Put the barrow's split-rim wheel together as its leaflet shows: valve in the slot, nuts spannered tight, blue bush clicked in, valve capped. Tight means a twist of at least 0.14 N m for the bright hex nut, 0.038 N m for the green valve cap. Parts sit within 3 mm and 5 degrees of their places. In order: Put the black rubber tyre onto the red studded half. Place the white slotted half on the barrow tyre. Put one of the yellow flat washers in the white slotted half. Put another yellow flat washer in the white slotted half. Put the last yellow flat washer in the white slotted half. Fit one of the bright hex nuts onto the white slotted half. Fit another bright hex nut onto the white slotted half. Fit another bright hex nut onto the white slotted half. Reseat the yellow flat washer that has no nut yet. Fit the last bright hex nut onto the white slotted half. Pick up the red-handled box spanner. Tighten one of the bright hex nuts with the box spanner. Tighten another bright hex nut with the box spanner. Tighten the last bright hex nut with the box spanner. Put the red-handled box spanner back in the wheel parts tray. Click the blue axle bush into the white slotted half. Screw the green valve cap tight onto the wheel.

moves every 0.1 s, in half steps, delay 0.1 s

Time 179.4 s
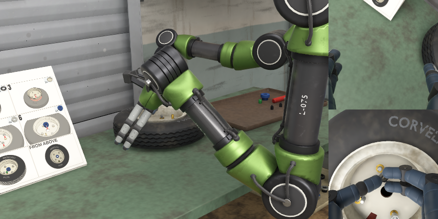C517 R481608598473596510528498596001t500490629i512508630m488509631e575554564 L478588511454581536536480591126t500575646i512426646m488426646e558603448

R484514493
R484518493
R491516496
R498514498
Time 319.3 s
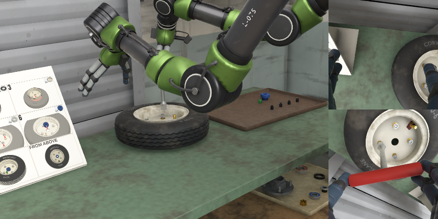C517 R493575608482598496494495400100t500440645i512563646m488553647e578536554 L454575567465585539575500567126t500575646i512426646m488426646e523557480

R497482484502546500500t500510501i500486502m500497500
R497482484500546500500t500515501i500483501m500493500
R496482482500546500500t500514501
R497482486500540500500t500511501i500486501m500498500
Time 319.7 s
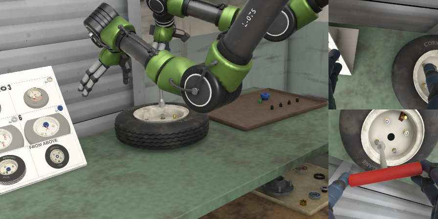C517 R492572605482598501469495405099t500441645i512562646m488551647e574533552 L454575567465585539575500567126t500575646i512426646m488426646e523557480

Rt500507501i500487502m500502500
R503492495t500505501i500488502m500504500
Ri500489502m500505500
Rt500504501i500490502
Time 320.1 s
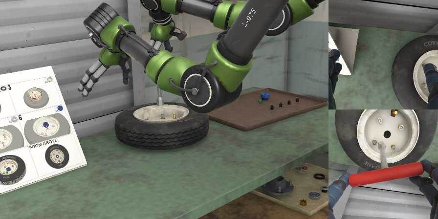C517 R491570604482598504453495412098t500441645i512563645m488550647e571529551 L454575567465585540575500567126t500575646i512426646m488426646e523557480

R504498499i500491502m500503500
R504500501500496500500t500504501
R508510509500472502500t500507501i500488502m500499500
R512522518501444504500t500511501i500485502m500496500
R516534527502422508500t500515501i500483501m500493500
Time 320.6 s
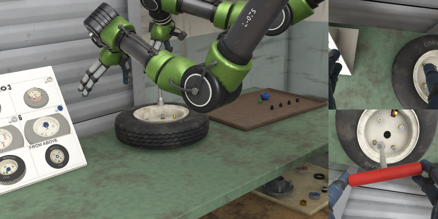C517 R491571604482598504456496410101t500440645i512562646m488553647e572530551 L454575567465585540575500567126t500575646i512426646m488426646e523557480

R517536531502418508500
R513534524502438508500t500511501i500486501m500498500
R509528512t500507501i500487502m500502500
R505522503t500505501i500488502m500505500
